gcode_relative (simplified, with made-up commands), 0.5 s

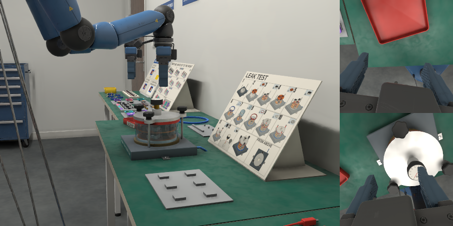R 537 -41 231, 0 0 -100, -27 -96 0, 71. L 500 308 230, 0 0 -100, -27 -96 0, 93. Base. Camera 174 -1214 342, 31 93 -18, 95 -31 1

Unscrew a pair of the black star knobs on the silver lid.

T1 G91 G1 X-27.1 Y-36.8 Z-12.4 A0.1 B0.0 C-48.3 S50.7
T2 G91 G1 X-12.2 Y-101.6 Z-12.7 A0.0 B-0.1 C-48.5 S50.5
